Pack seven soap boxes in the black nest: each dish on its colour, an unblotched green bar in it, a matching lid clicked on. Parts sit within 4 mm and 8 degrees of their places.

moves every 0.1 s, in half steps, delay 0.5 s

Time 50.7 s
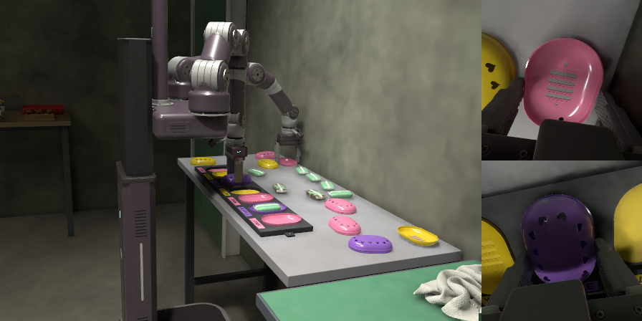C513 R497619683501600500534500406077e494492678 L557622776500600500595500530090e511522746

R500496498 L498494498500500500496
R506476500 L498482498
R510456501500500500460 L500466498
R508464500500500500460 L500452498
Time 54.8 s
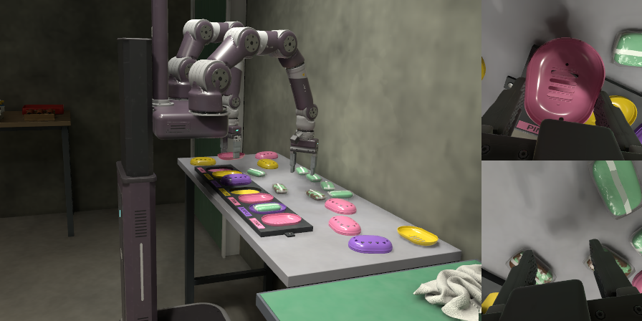C513 R563610677499600501594501466066e532492656 L489609740500600500553499415084e490482740

R512498497 L498508498
hold
hold
Le530508530
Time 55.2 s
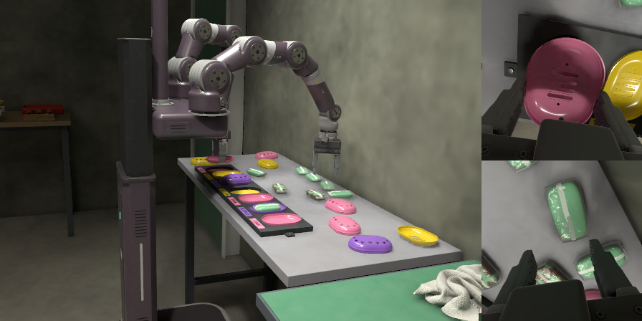C513 R583610675499600500600501492066e541501652 L479613734500600499533499406084e487486742

hold
R500500500 Le525508525
R500498502 Le521510521
Le521510521
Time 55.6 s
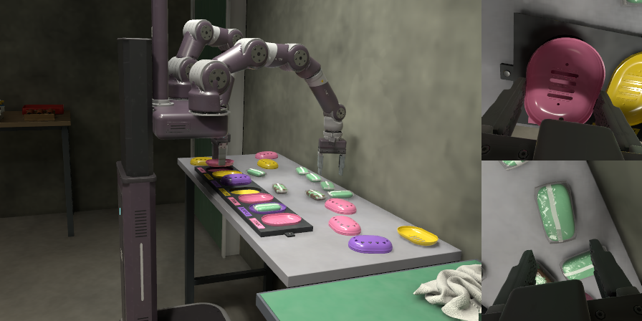C513 R586610674500600500600500498066e542503651 L479615734500600500533500406084e488489742

Le521506521
Le521508521
Le521508521
hold
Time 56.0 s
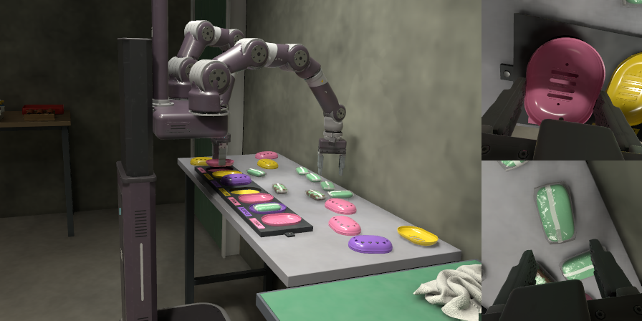C513 R586610674500600500600500498066e542503651 L479615734500600499533500406084e489490743

hold
R499520518
R498542538500498500500 L498502500
R498554542 L498514498
R500550532 L498524496
R499542518 L498526496
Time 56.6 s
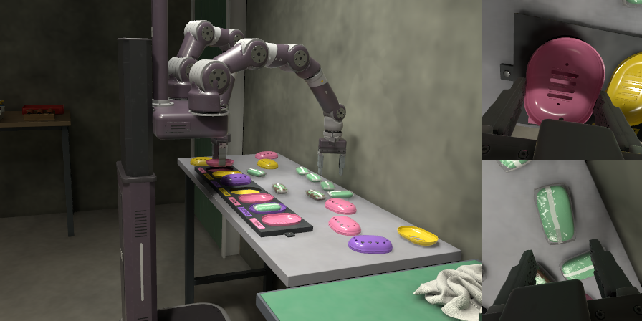C513 R586610675501600500600499498066e542503651 L479615734500600500533500406084e489490743

R498530504502500500500 L498522496502498498500
R498518498 L498514498
R500508498502500500479 L500506498500500500510
L498502498500500500509
